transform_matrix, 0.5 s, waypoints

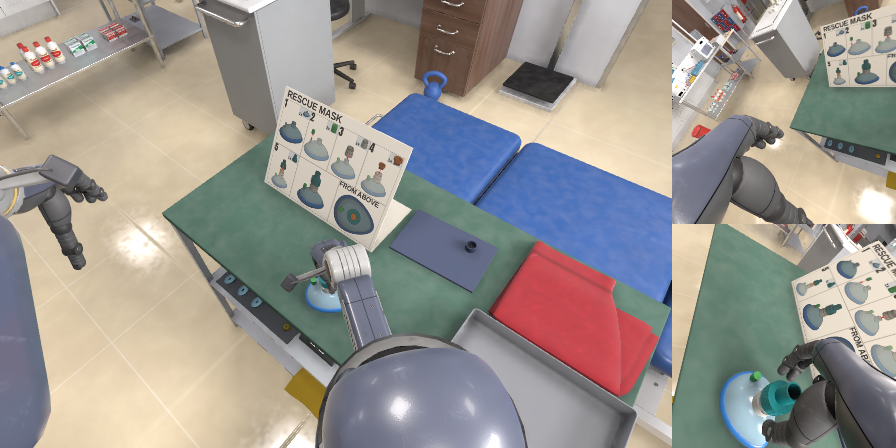R 503 -177 106, 0 0 -100, 98 18 0, 55, tips 15 11 124, 24 81 125, 7 82 126, -10 40 66, -21 39 60. L 431 145 470, 0 0 -100, -100 0 0, 96, tips 15 12 123, 21 -106 124, 4 -106 125, -13 -107 122, -28 -104 102. Base. Camera 42 -163 888, 61 -6 -79, -16 -99 -5
right matrix: -0.184 0.983 0.002 0.503 0.983 0.184 -0.005 -0.177 -0.005 0.001 -1.000 0.106; gripper: 0.055; thumb: 0.015 0.011 0.124; index: 0.024 0.081 0.125; middle: 0.007 0.082 0.126; ring: -0.010 0.040 0.066; little: -0.021 0.039 0.060
left matrix: 0.000 -1.000 -0.002 0.431 -1.000 0.000 0.000 0.145 0.000 0.002 -1.000 0.470; gripper: 0.096; thumb: 0.015 0.012 0.123; index: 0.021 -0.106 0.124; middle: 0.004 -0.106 0.125; ring: -0.013 -0.107 0.122; little: -0.028 -0.104 0.102
base: 0.000 0.000 0.000

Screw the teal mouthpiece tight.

right matrix: -0.959 0.284 -0.003 0.503 0.284 0.959 -0.001 -0.180 0.002 -0.001 -1.000 0.105; index: 0.024 0.080 0.125; middle: 0.007 0.081 0.126
left matrix: 0.000 -1.000 -0.001 0.431 -1.000 0.000 0.001 0.144 -0.001 0.001 -1.000 0.470
